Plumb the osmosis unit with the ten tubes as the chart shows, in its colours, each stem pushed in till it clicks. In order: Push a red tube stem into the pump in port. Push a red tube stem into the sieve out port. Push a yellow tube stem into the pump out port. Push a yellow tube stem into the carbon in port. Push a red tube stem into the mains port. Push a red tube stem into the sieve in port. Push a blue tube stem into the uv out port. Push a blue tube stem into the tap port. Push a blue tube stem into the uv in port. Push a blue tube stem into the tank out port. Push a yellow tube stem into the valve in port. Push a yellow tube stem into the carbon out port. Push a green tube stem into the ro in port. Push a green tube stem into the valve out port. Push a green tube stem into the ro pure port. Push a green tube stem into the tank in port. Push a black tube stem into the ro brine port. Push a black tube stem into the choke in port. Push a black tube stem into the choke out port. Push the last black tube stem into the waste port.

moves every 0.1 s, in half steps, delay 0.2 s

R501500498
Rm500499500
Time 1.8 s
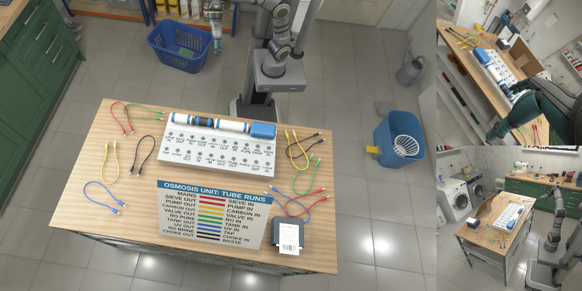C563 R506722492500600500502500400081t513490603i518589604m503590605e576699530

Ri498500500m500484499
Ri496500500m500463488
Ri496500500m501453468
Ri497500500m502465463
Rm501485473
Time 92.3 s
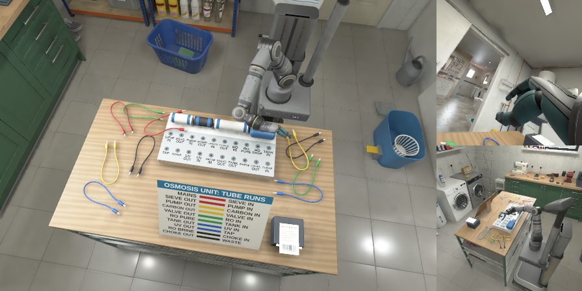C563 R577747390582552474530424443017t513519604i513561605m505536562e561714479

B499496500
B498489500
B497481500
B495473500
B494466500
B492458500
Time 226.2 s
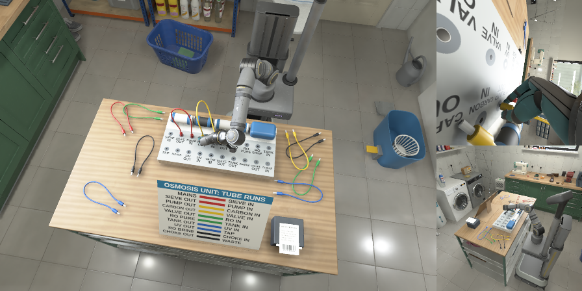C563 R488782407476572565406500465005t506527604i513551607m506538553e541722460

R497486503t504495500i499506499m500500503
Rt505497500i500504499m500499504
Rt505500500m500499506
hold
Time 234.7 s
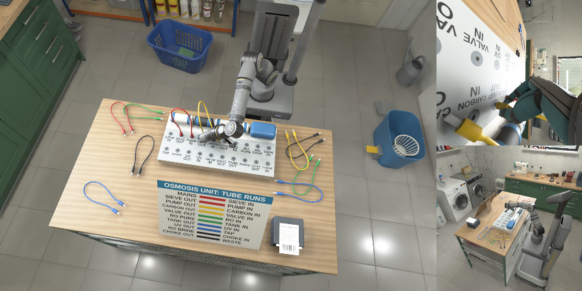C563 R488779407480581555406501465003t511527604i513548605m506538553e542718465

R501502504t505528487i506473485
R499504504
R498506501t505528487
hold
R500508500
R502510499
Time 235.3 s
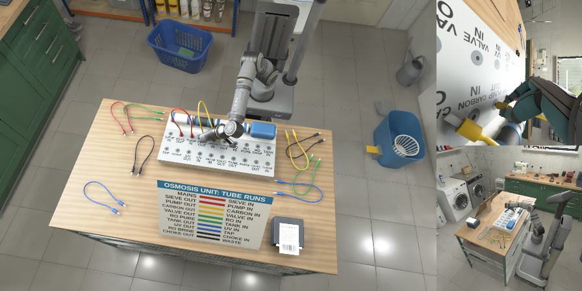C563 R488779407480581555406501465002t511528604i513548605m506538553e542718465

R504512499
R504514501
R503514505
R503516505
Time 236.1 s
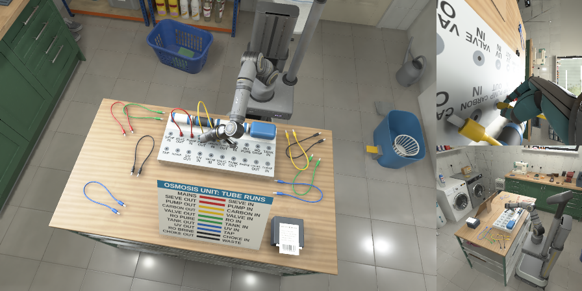C563 R489780407479581555406500465002t509529604i513548605m506538553e542718465

R500522500
R502520501e490506499
R504520501
R503520503
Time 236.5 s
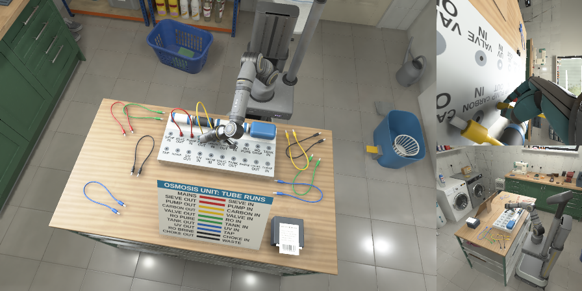C563 R488781407479581555406500465002t509529604i513548605m506538553e542719464

R503518505
hold
R501516504
R499510504
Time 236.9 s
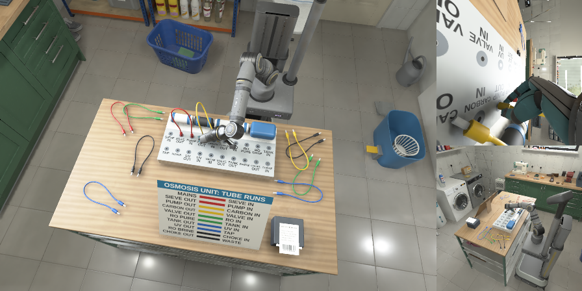C563 R489781407479581555406500465001t508529603i513549605m506538553e541719465

R499506502
R499504502
hold
hold
Rt505521492i504478490
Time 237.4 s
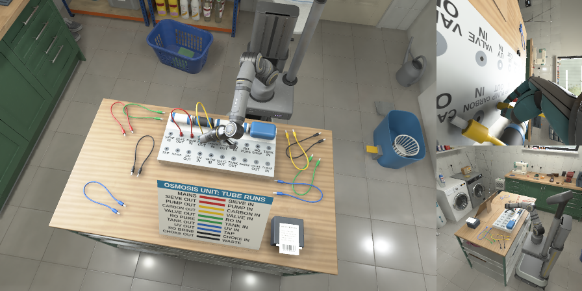C563 R489781407479581555406500465002t509529604i513549605m506538553e541719465

Rt501507498i501492498
Rt500499500i500501500
Rt500499500
Rt501498500i500501500
Rt501498500i500501500
Rt501494500i500505499m500500501
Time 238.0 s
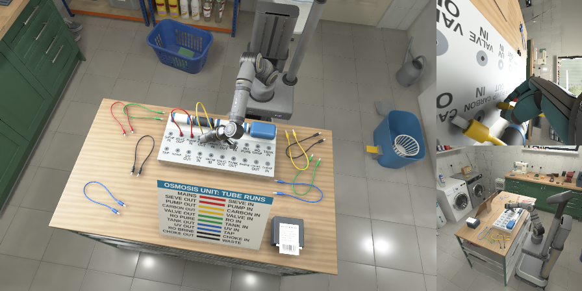C563 R489782407480581555406501465005t509527604i513551606m506538553e541719465

Rt502492500i500510499m500501503
Rm500499504
Rt502496501i499505500m500498506
R500498500i500501500m500499506
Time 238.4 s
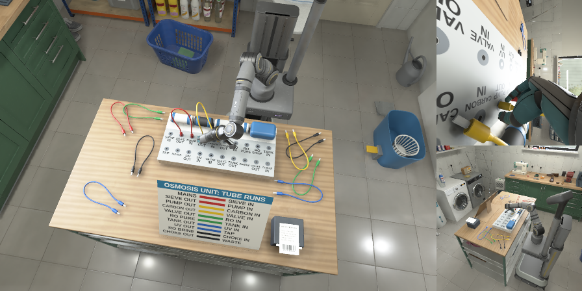C563 R489782407480581555406501465017t511520604i513560605m506538555e541719465

R502488494t502500500i500499500
R503474490t501500500m500500503
R506454485499500498500
R507436483496502493500
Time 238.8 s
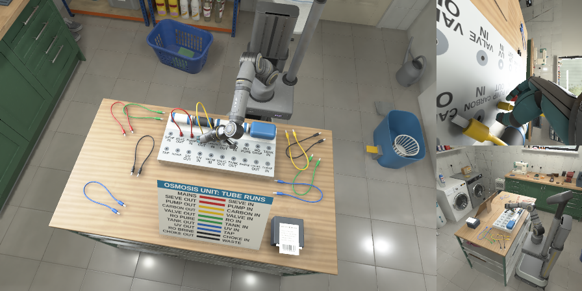C563 R489780406480581555406501465017t512519604i513560605m506537561e542719465

R510412488487502480500
R509392496479502465500
R509382505466502457500
R512386510459502455500
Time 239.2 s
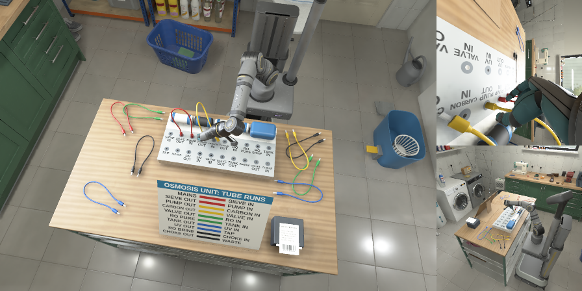C563 R491766404489586550407508465018t512518604i513560605m506537562e543717467

R521402514452502457500
R531422521449500461500e515466571
R534466526446502464500
R530510527445504466500
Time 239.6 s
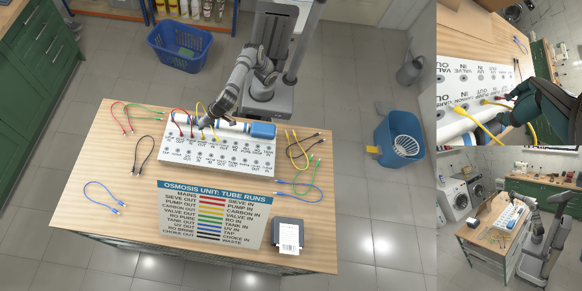C563 R495749405514596525411523461018t512518604i513560605m506537562e544713476

R514552523445508468500
R500572515446512470500
R494578507456512479500
R496576501470510487500
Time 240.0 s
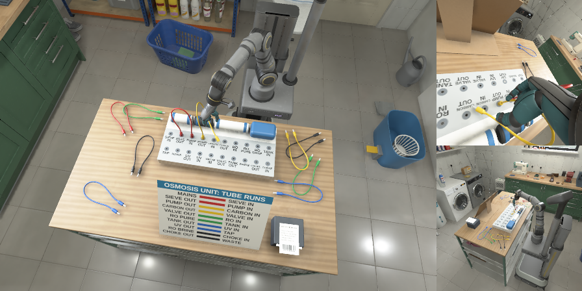C563 R499754408533594492414526456018t512518604i513560605m506537562e553707488

R503566497
R505554495
R503532497
R501516498
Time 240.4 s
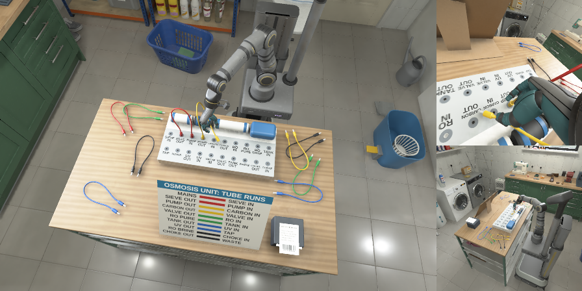C563 R500765407537590478414525456018t512518604i513560605m506537562e555706490

hold
R500500500
hold
R502502499
R512518489498500499500
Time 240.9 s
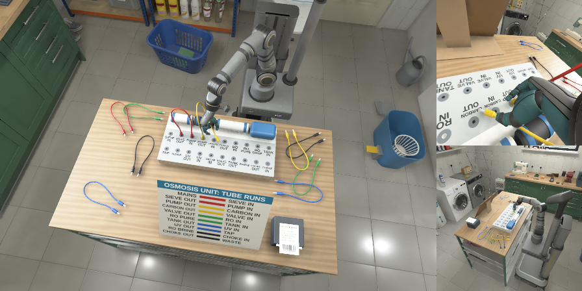C563 R500767407537590478414525456018t512518604i513560605m506537562e555706490

R521536479496500499500
R524550480
R520550487
R513544498
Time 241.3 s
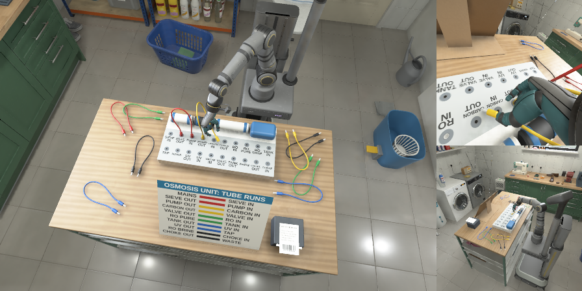C563 R502771405538590477414525456018t512518604i513560605m506537562e554706489

R508534502
R505524505
R501516504
R501510504
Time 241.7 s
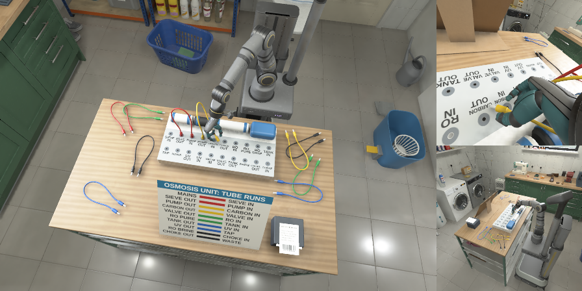C563 R504778405538590477414525456018t512518604i513560605m506537562e553706489

hold
R500500500
hold
hold
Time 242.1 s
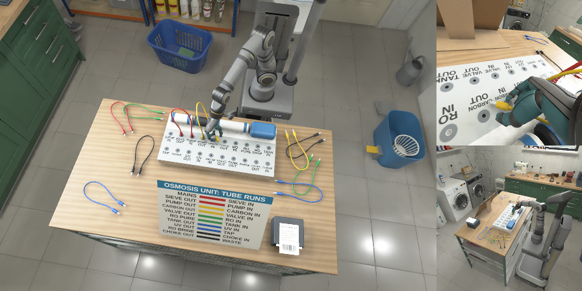C563 R505780406538590477414525456018t512518604i513560605m506537562e554706489

hold
hold
R499500498
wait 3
Rt501503500i500498500
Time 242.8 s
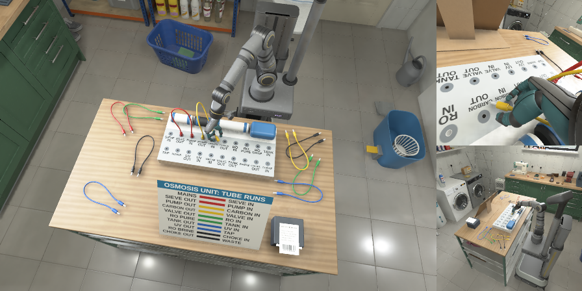C563 R505780405538590477414525456017t512519604i513560605m506537562e553706489

R501500498499500498500t501505500i500496500
Rt500505500i500496500
Rt500504500i500496500
Rt500504500i500496500
Rt500504500i500496500
Rt500504500i500496500
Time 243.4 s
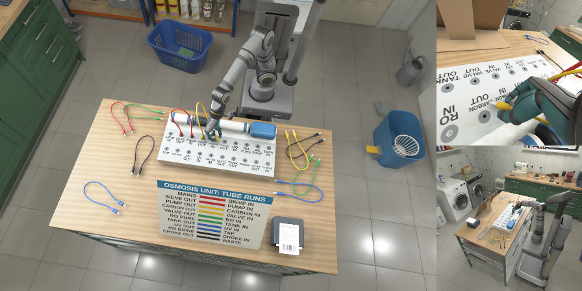C563 R505780405539589476414525456009t513524604i513555605m506537562e553706489

Rt499504500i500496500
Rt499504500i500495500
R498500499t500503499i500496499
Rt502512496i502488496m500500498
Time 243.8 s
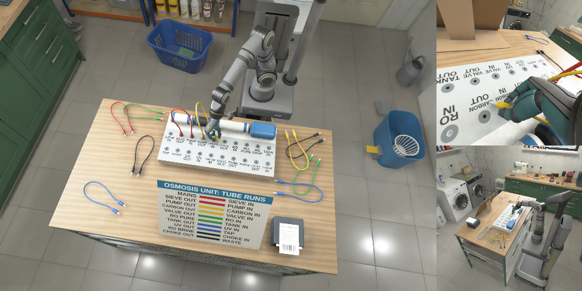C563 R505780405539589476414525456004t512528605i513551606m506537562e553706489

Rt503520492i504481492m500500497
Rt503522490i504480490
Rt503522491i501478490m500500497
Ri498479490
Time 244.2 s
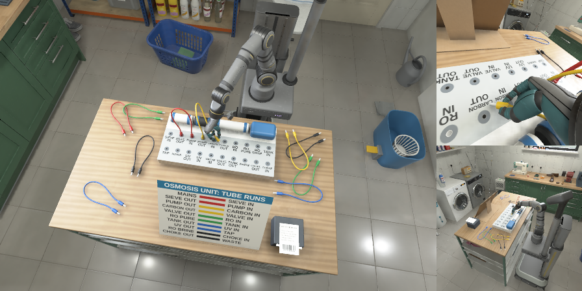C563 R505780405539589476414525456000t511530604i519549605m506537560e553706489

Rt508521491m500500497
Ri503479490
hold
Ri504480491m500500498
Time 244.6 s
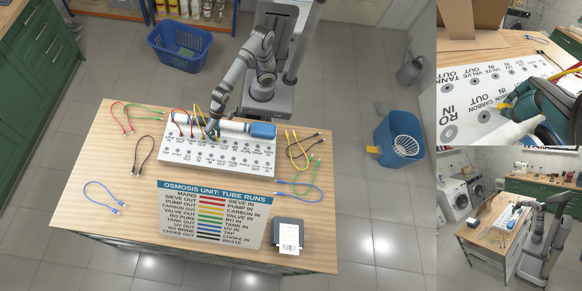C563 R505780405539589476414525456001t511529604i514549605m506537556e553706489

hold
hold
Rm500501498
Rt502517494i503484494m500500499
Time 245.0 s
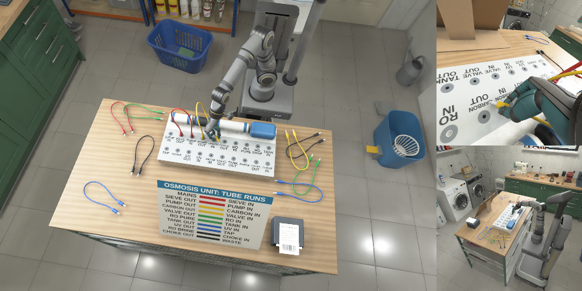C563 R505780405539589476414525456001t514529604i513549605m506537555e553706489

Rt500506498i501494498
Rt500499500i500501500m500499501
Rt500499500m500500501
Rt500498500i500501500
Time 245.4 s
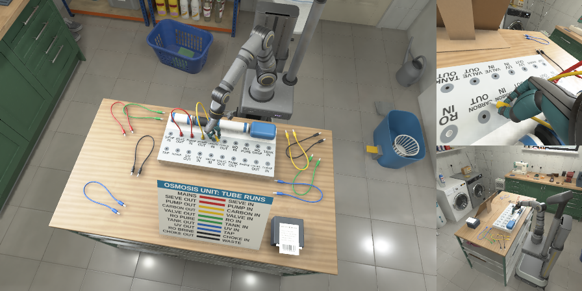C563 R505780405539589476414525456004t514528604i513551605m506537554e553706489

Rt500498500i500502500
Rt500494500i500505500m500500501
Rt499492500i499508500m500501503
Ri500507500m500500504
Ri500504500
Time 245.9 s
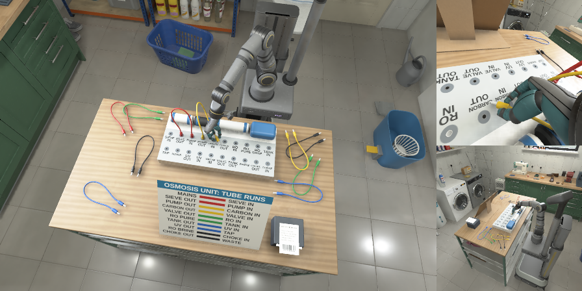C563 R505780405539589476414525456010t514524605i513555605m506537555e553706489

Rm499499504
Rm499500504
R501498498
R503492490
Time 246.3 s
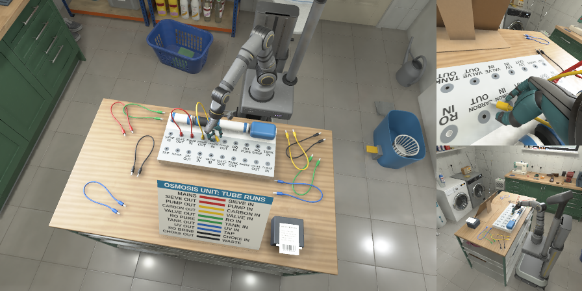C563 R505780405539589476414525456017t513519604i513560605m505536560e553706489

R505480483
R503464482
R499446489502500501500
R492422500505500505500
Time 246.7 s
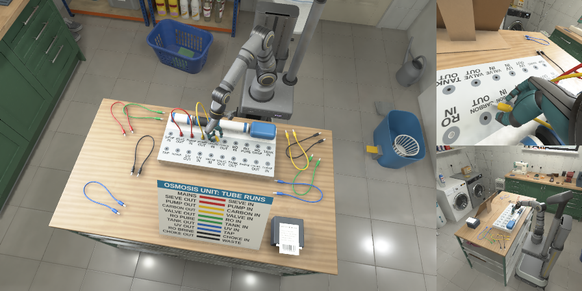C563 R505778403539589476414525456018t513518604i513560606m505537562e553706488

R486402506509498511500
R481388509511498513500
R478386512509498511500
R476398520505500504500
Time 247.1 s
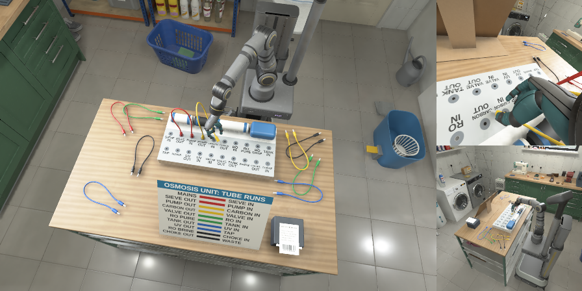C563 R504764403535591480413523456018t513518604i513560606m505537562e557706488

R474426526499500496500
R475492522493502490500
R481556509487502486500
R494590500e487502509
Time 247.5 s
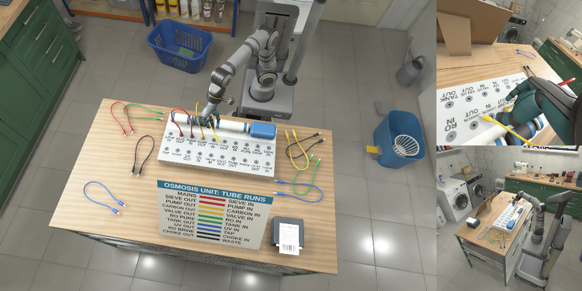C563 R499748407533592482413523456018t513518604i513560606m505537562e556706489

R505586495
R510568494
R510550494
R505530495
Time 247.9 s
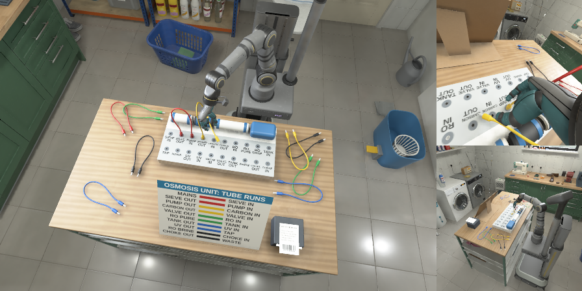C563 R499761407538590477414525456018t513518604i513560606m505537562e555706490

hold
hold
hold
R511520491
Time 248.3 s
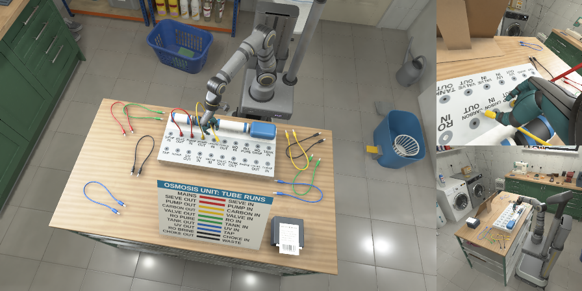C563 R500766407538590477414525456018t513518604i513560606m505537562e554706490

R522540481502500501500
R526556480
R520554487
R513546498
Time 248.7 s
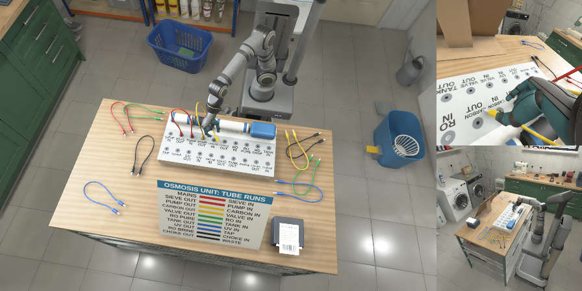C563 R503772405538590478414525456018t513518604i513560606m505537562e554706489

R509534505
R504524507
R500516506
hold
